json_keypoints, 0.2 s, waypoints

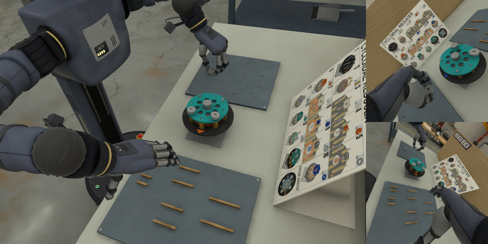R 539 -359 192, 0 0 -100, 34 94 0, 96, tips 15 -26 115, 21 119 115, 4 121 117, -12 121 113, -28 117 92. L 476 101 135, -1 0 -100, -100 8 1, 17, tips 15 -31 124, 24 -63 125, 7 -62 125, -11 -43 56, -22 -42 51. Base. Camera 830 -571 707, -41 55 -73, 85 51 -9
{"right": {"points": [539.2, -359.1, 312.2, 519.6, -413.6, 192.2, 559.3, -304.6, 192.2], "thumb": [15.1, -26.3, 114.8], "index": [21.4, 119.4, 115.2], "middle": [4.0, 120.5, 116.6], "ring": [-12.0, 120.6, 112.8], "little": [-28.2, 117.2, 92.0]}, "left": {"points": [476.4, 101.7, 255.1, 457.4, 102.8, 135.2, 494.0, 100.0, 135.0], "thumb": [15.3, -30.7, 124.1], "index": [23.7, -63.0, 125.3], "middle": [6.7, -61.7, 124.9], "ring": [-10.5, -42.6, 55.8], "little": [-22.3, -42.0, 51.1]}, "base": [0.0, 0.0, 0.000]}

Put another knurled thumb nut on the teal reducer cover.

{"right": {"points": [539.1, -359.6, 312.1, 519.4, -414.0, 192.0, 559.1, -305.0, 192.2], "thumb": [14.9, -25.9, 114.6], "middle": [4.0, 120.2, 116.5], "little": [-28.0, 117.2, 91.9]}, "left": {"points": [489.6, 83.9, 266.0, 479.1, 83.4, 145.9, 501.0, 85.4, 146.0], "thumb": [16.1, -42.8, 120.8], "index": [22.7, -56.4, 123.4], "middle": [6.3, -55.3, 122.5], "ring": [-10.7, -42.8, 55.4], "little": [-21.9, -42.1, 51.2]}}
